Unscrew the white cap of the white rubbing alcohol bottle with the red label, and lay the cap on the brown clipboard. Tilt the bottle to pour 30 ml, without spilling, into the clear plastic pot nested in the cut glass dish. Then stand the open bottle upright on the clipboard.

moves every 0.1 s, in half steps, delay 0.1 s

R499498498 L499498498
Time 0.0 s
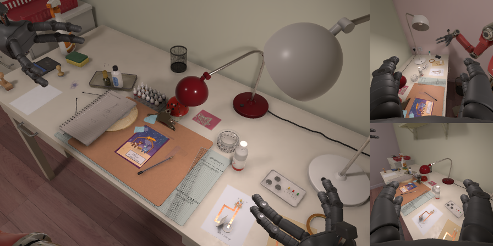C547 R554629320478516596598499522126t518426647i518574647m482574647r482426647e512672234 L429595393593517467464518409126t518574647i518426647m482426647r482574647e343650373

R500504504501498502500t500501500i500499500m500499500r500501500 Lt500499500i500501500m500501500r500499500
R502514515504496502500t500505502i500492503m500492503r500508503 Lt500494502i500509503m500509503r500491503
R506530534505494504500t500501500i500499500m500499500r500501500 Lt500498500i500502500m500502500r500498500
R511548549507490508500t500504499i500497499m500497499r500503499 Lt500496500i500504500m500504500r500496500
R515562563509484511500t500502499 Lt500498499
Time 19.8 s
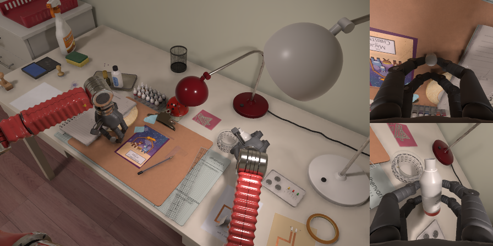C547 R558690404521560577578442523035t518474646i518525646m482525646r482474646e521673282 L438704426505599511409500542018t518516646i518482646m482494646r482505646e369650372

R499496498500502500500
Lt500501500
Lt500501500i500499500m500499500r500501500
Lt500503500i500497500m500497500r500502500
Lt500507500i500493500m500491500r500508500
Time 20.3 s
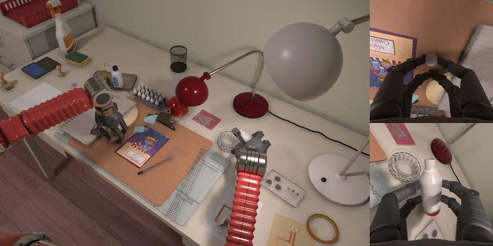C547 R558690404523560577578441522035t518474646i518525646m482525646r482474646e521674283 L439704426505599511409500542022t518519646i518480646m482492646r482507647e369650372

Lt500510500i500490500m500484500r500515500
Lt500509500m500484500r500518500
Lt500505500i500495500
Lt500501500i500499500
Lt500498500i500501500r500504500
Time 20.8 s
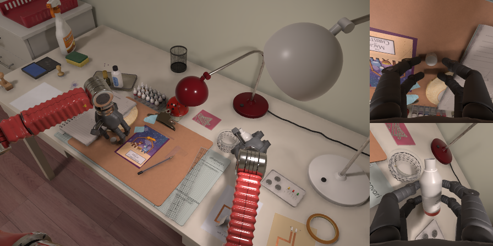C547 R558690404523560577578441522035t518474646i518525646m482525646r482474646e521674283 L439704426505599511409500542043t518529646i518470647m482475646r482524646e369650372

Li500503500
hold
hold
hold
R498502501496500493500 L500486500i500499500m500499500
R496506505489500486500 L498470501t500501500r500501500
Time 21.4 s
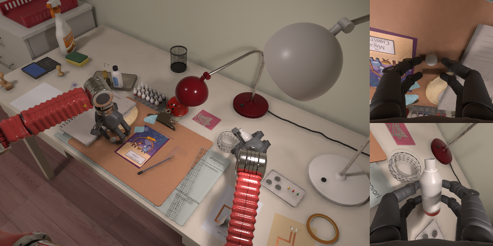C547 R558690404523560577578441523035t518474646i518525646m482525646r482474646e521674283 L439704426505599511409500542038t518527646i518473646m482473646r482527647e369650372

R491506508483500480500 L500448507
R491502508478500476500 L499432517503500498500i500499500m500499500
R491496505476500472500 L500420531513500495500r500501500
R495492503475500471500 L499418540524500490500t500501500i500499500m500498500r500501500
R497490502476500472500 L498422550531500486500
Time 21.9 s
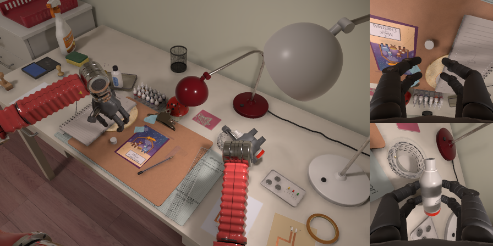C547 R557691406537566565563430535035t518474646i518525646m482525646r482474646e521672289 L439687433509598520409500542040t518528646i518472646m482472646r482528647e366644376

R498492501476500472500 L499428557533500485500t500501500i500499500r500501500
R500496500477500474500 L499434568533500485500i500499500r500501500
R498498501481500476500t500526490r500538483 L500444570533500485500t500501500i500499500m500499500r500502500
R497500499483500480500 L498458567529500487500i500499500r500501500
R496502500485500483500 L499470557525500487500t500501500i500499500r500501500
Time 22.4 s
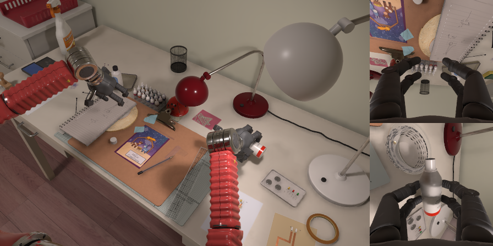C547 R557691406551568553548426547035t518474646i518525646m482525646r482474646e521670295 L439673448520588544409500542043t518529646i518471647m482471646r482529647e362641378

R497500499487500487500 L500480542518500491500i500499500r500501500
R498498501490500487500 L499490526513500495500
R498496501494500490500 L500492512
R497496499494500494500
L499496498
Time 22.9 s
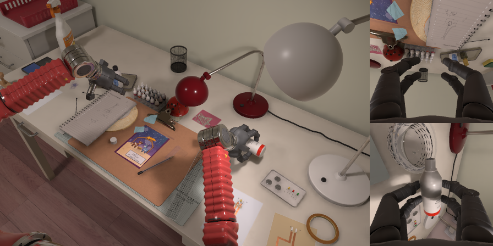C547 R557692407558566547540426555035t518474646i518525646m482525646r482474646e520670298 L439670457525581554409500542044t518530646i518470647m482470646r482530647e360640378

R499494498499500498500
hold
hold
hold
hold
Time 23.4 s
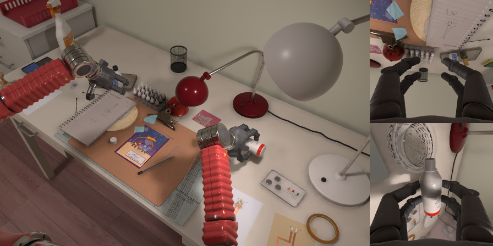C547 R557692406559566546539426555035t518474646i518525646m482525646r482474646e520669299 L439670457525581554409500542044t518530646i518470647m482470646r482530647e360640378

hold
hold
hold
hold
hold
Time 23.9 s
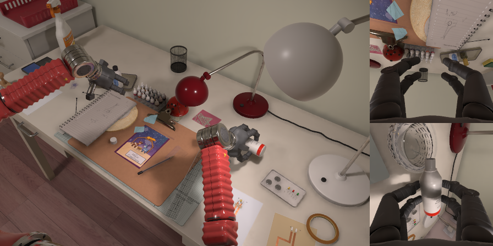C547 R557692406559566546539426555035t518474646i518525646m482525646r482474646e520669299 L439670457525581554409500542044t518530646i518470647m482470646r482530647e360640378

hold
R500496500497500495500
R498494501492500491500
R496492500492500491500
R497494499493500492500
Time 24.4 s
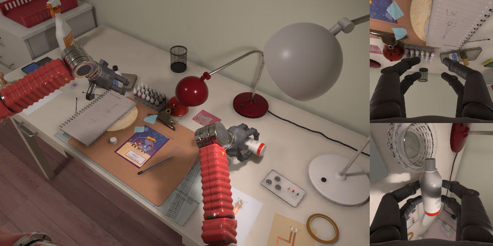C547 R557691407562565544536427558035t518474646i518525646m482525646r482474646e520669300 L439670457525581554409500542044t518530646i518470647m482470646r482530647e360640378

R499496498
hold
hold
hold
hold
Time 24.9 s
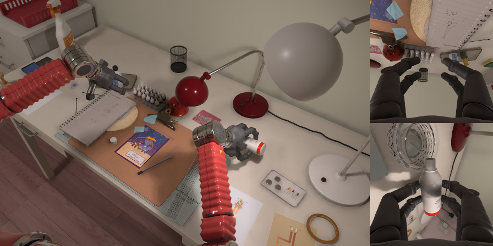C547 R556691407563565543534427560035t518474646i518525646m482525646r482474646e520669301 L439670457525581554409500542044t518530646i518470647m482470646r482530647e360640378

hold
hold
hold
hold
hold
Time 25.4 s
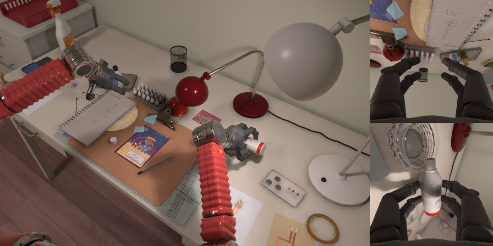C547 R556691407563565543534427559035t518474646i518525646m482525646r482474646e520669301 L439670457525581554409500542044t518530646i518470647m482470646r482530647e360640378

R499496498498500497500
R497496499497500495500
R497494499497500495500
R498492501498500497500
R500494500
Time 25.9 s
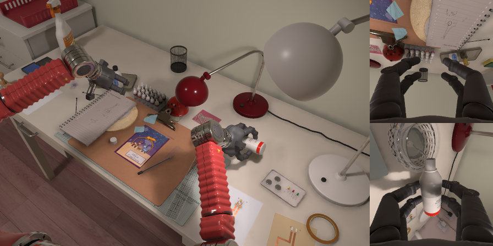C547 R556691407565564541532427561035t518474646i518525646m482525646r482474646e520668302 L439670457525581554409500542044t518530646i518470647m482470646r482530647e360640378

R499496498499500498500
hold
R499498498501500502500
R501500497507500508500
R504502495511500514500
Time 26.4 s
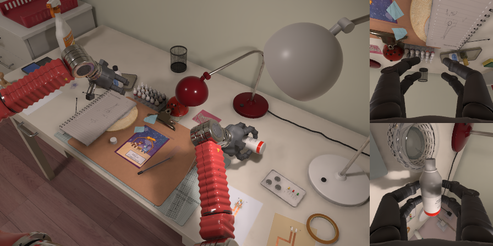C547 R556691407564564542533427560035t518474646i518525646m482525646r482474646e519669302 L439670457525581554409500542044t518530646i518470647m482470646r482530647e360640378

R506502494517500520500
R505502492522500524500
R503496493523500526500
R504490495523500526500
R502490496523500526500e509504476
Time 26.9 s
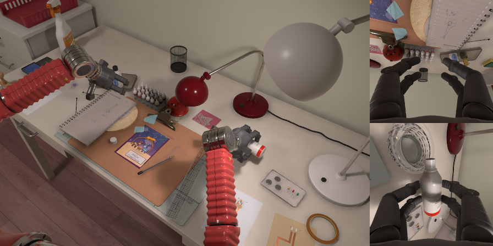C547 R557691406551568553548426547035t518474646i518525646m482525646r482474646e520671295 L439670457525581554409500542044t518530646i518470647m482470646r482530647e360640378

R502496496523500526500
R502498496522500524500
R501502497520500525500
R502502496522500524500
R506502494523500526500
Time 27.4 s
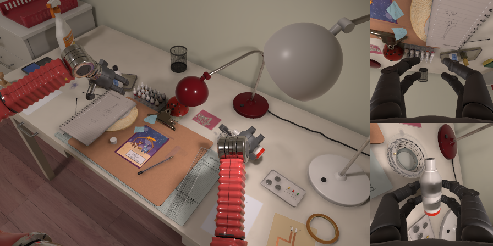C547 R557691406537567565564431535035t518475646i518525646m482525646r482474646e521672290 L439670457525581554409500542044t518530646i518470647m482470646r482530647e360641378

R507496491523500526500
R508492490522500524500
R508488490516500519500
R508488493513500513500
hold
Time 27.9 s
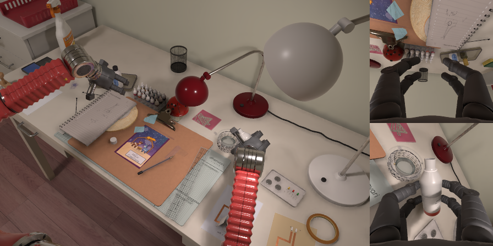C547 R559690405524561576577440523035t518475646i518525646m482525646r482474646e521674284 L439670457525581554409500542044t518530646i518470647m482470646r482530647e360641378

R501496497
hold
hold
hold
R499496498
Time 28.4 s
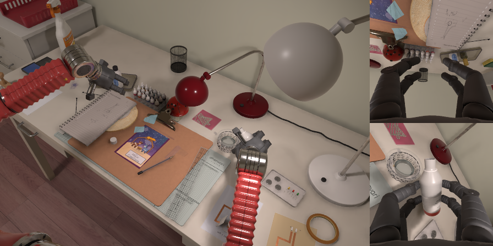C547 R559690405523559577578441522035t518475646i518525646m482525646r482474646e521674283 L439670457525581554409500542044t518530646i518470647m482470646r482530647e360641378

hold
hold
hold
hold
R499496498501500502500
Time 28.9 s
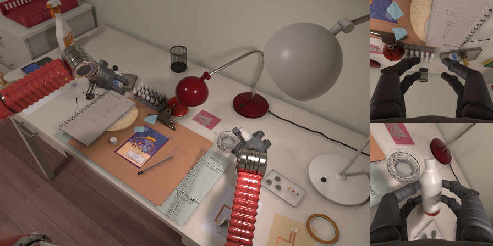C547 R559690405523559577578441522035t518475646i518525646m482525646r482474646e521674283 L439670457525581554409500542044t518530646i518470647m482470646r482530647e360641378

R499490498503500505500
R496484498505500509500
R487476494511498514500
R472472489517498520500
R452472482522498524500
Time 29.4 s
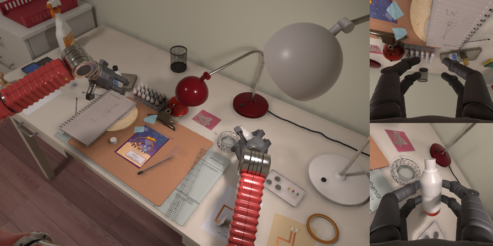C547 R557687404518557581582446520035t518475646i518525646m482525646r482474646e521674282 L439670457525581554409500542044t518530646i518470647m482470646r482530647e360641378

R432476476524500528500
R415484472525500529500
R402490468525498529500
R394496468524498528500
R394498468523498526500
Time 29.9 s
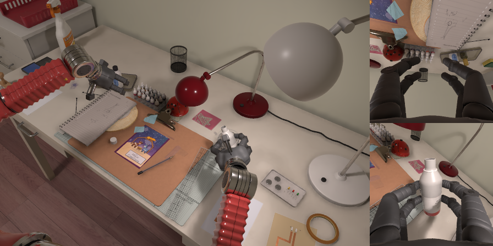C547 R534682397504540592594467510035t518475646i518525646m482525646r482474646e506683269 L439670457524581554409500542044t518530646i518470647m482470646r482530647e360641378

R394502468520498525500
R397506468520498525500
R394510468522498524500
R394512468522498524500
R393516466520498525500
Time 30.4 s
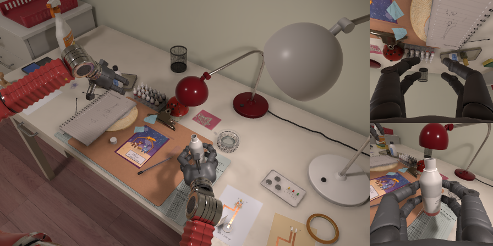C547 R509684390496524597599485507035t518475646i518525646m482525646r482474646e489688259 L439670457524581554409500542044t518530646i518470647m482470646r482530647e360641378

R397518468518498522500
R404524472515500517500
R417526475509500511500
R435530481
R457528486
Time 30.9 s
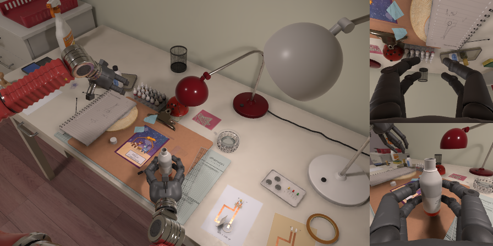C547 R485690383494511599600500507035t518475646i518525646m482525646r482474646e473688245 L439670457525581554409500542044t518530646i518470647m482470646r482530647e360641378

R479522492
R492516495
hold
hold
hold
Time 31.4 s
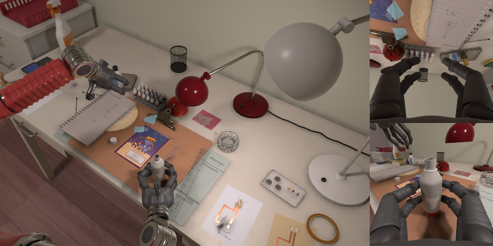C547 R481694382493511599600500507035t518475646i518525646m482525646r482474646e472687242 L439670457525581554409500542044t518530646i518470647m482470646r482530647e360641378

Rt500514496i500479494m500479494r500521494
Rt500501500i500499500m500499500r500501500
Rt500499500i500501500m500501500r500499500
hold
Rt500499500
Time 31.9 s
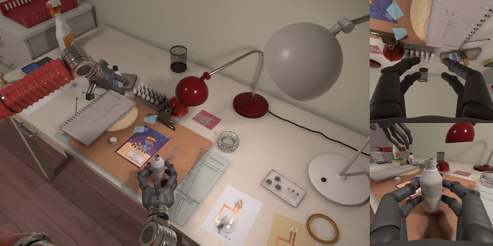C547 R481694382493512599600500507040t518472646i518528647m482528647r482472646e473687242 L439670457525581554409500542044t518530646i518470647m482470646r482530647e360641378

Ri500500499m500500499r500499500
Rt500495500i500504500m500504500r500496500
Rt500490500i500510500m500510500r500490500
Rt500489500i500511500m500511500r500490500
Rt500494500i500507500m500507500r500493500
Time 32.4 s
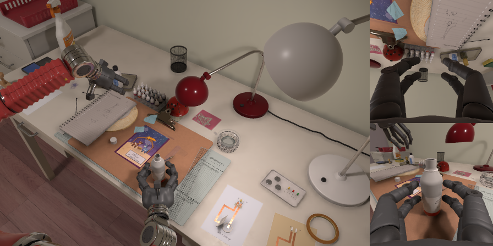C547 R481694382493512599600500507052t518466646i518533646m482533646r482467646e473687242 L439670457525581554409500542044t518530646i518470647m482470646r482530647e360641378

hold
hold
R499496494t500498500i500503500m500503500r500497500
R500492484
R502484468t500497500i500504500m500504500r500497500
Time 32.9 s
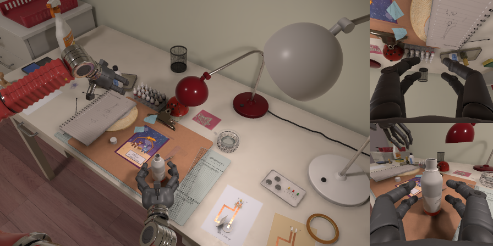C547 R481694381493512599600500507062t518461646i518539646m482539646r482461646e472687242 L439670457525581554409500542044t518530646i518470647m482470646r482530647e360641378

R503476454t500497500i500504500m500504500r500497500
R504468437r500497500
R504462425t500496500i500504500m500504500r500495500
R504460425i500502500m500502500r500497500
R503462435t500495500i500505500m500505500r500495500
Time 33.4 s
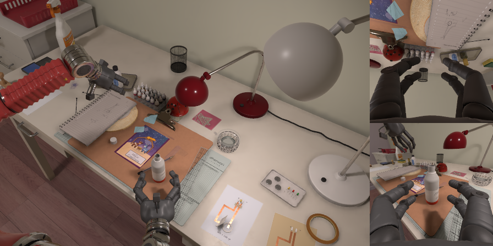C547 R482687365493512599600499507073t518456646i518544646m482544646r482456646e473679225 L439670457525581554409500542044t518530646i518470647m482470646r482530647e360641378

R502468450t500498500i500502500m500502500r500498500
R503478466t500496500i500505500m500505500r500495500
R500486481t500496500i500504500m500504500r500496500
hold
hold
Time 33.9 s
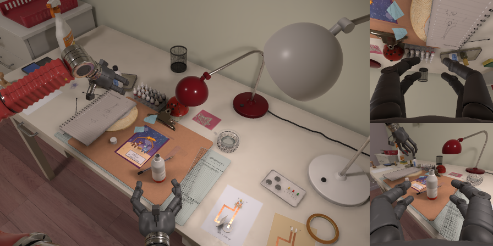C547 R483682357493512599600499507082t518451646i518549646m482549646r482451646e474674217 L439670457525581554409500542044t518530646i518470647m482470646r482530647e360641378

R500498500
hold
hold
hold
hold
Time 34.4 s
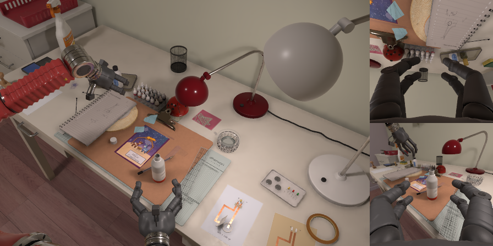C547 R483682357493512599600500507084t518450646i518550646m482550646r482450646e475674217 L439670457525581554409500542044t518530646i518470647m482470646r482530647e360641378

hold
hold
hold
hold
hold
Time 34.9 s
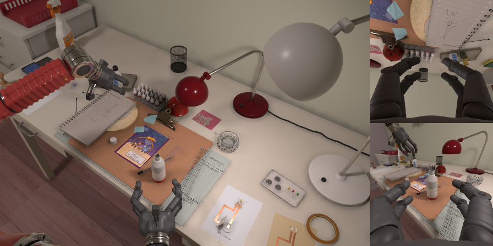C547 R483682357493512599600500507084t518450646i518550646m482550646r482450646e475674217 L439670457525581554409500542044t518530646i518470647m482470646r482530647e360641378

hold
hold
hold
hold
hold
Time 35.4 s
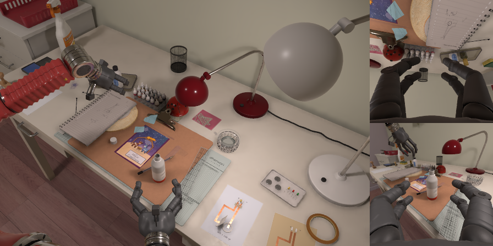C547 R483682357493512599600499507084t518450646i518550646m482550646r482450646e475674217 L439670457525581554409500542044t518530646i518470647m482470646r482530647e360641378

done
